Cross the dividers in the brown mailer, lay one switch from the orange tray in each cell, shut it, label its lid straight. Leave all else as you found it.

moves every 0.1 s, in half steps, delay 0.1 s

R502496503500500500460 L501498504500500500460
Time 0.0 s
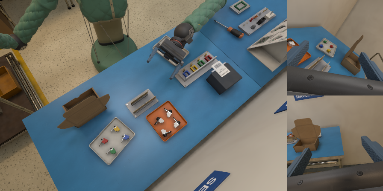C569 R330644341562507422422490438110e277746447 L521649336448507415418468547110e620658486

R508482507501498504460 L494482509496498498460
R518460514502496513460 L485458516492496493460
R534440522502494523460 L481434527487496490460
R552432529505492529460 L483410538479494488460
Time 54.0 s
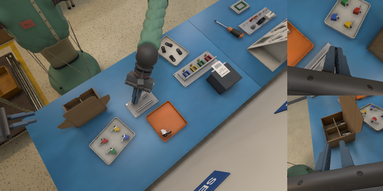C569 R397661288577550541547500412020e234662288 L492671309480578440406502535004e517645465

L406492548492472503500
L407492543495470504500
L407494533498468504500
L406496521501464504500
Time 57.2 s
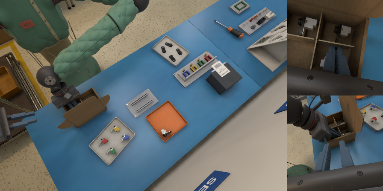C569 R397661288577550541547500412020e234662288 L427694302531585458420500441004e494626417

hold
L501498502500498500515
hold
L500498503
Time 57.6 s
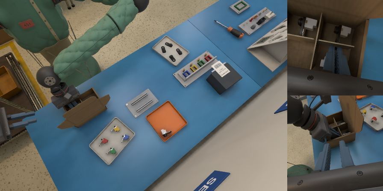C569 R397661288577550541547500412020e234662288 L427694302532585458420500440004e494626417

hold
hold
hold
L501492504
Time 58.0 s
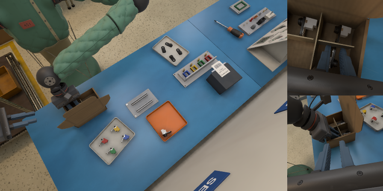C569 R397661288577550541547500412020e234662288 L427694302532585458420500440019e494627417

L496470508
L492446513
L490430517e493470508
L490426517e490466507
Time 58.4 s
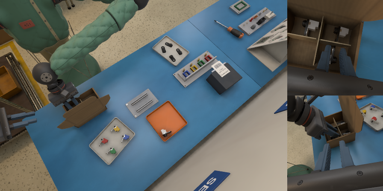C569 R397661288577550541547500412020e234662288 L426687304532585458420500440019e494624418

L494436515498498501500
L502452513
L526456518498490497500
L552452529495482494500
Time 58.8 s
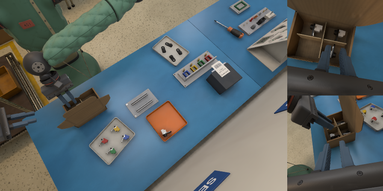C569 R397661288577550541547500412020e234662288 L427674307534584458422500437019e493616423

L577456539494474492500e514480542
L597466545494470492500e519486548
L605470546496466491500e522494549
L602474546496466491500e518496544
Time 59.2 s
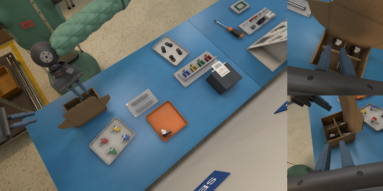C569 R397661288577550541547500412020e234662288 L443667314545581462435501424019e497612432

L603474543494466489500e516496541
L603476537494466489500e514498535
L605480526494464492500e510502523
L605484513495464494500e506506508
